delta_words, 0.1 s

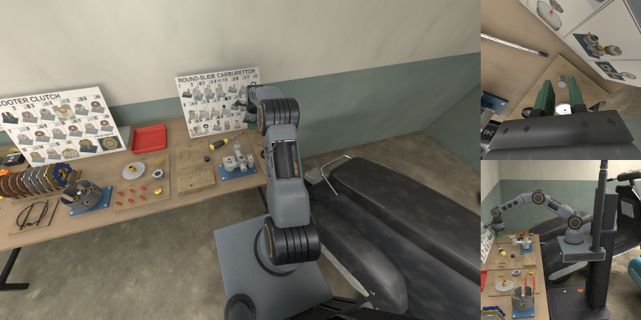R 65 596 669, 0 100 1, 42 -1 91, 25. Base. Head -17 54. Camera 650, 0 80 59, 100 0 0

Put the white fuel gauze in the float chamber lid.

R down 3 tipnear 1 B500500500
